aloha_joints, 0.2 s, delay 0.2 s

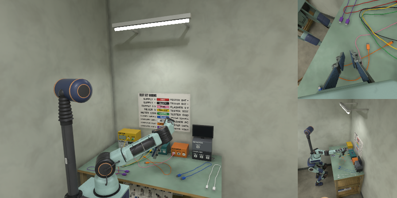R joints 57 69 77 75 -42 95 -115, 510 -107 858, -28 35 -89, 77 64 0, 23. Torso joints 233. Base. Camera -755 -580 1510, 92 37 -15, 37 -93 -3
[0.987, 1.202, 1.352, 1.311, -0.735, 1.664, -2.007, 0.17, 0.233, 0.000, 0.000, 0.000]

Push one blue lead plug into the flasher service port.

[0.973, 1.242, 1.350, 1.345, -0.819, 1.729, -2.194, 0.17, 0.234, 0.000, 0.000, 0.000]
